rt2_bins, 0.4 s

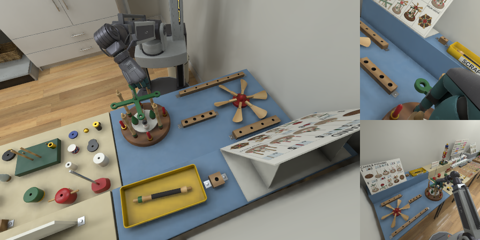R 545 5 1006, -11 18 -98, 86 51 0, 1, tips 15 31 122, 16 61 122, 7 33 70, -8 29 64, -17 31 57. Base. Camera 1079 142 1549, -53 0 -85, 7 100 -5

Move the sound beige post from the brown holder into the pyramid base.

0 128 128 128 128 128 128 238 127 115 131 126 139 131 128 128 128 128 128 128 128 128 128 128 128 128
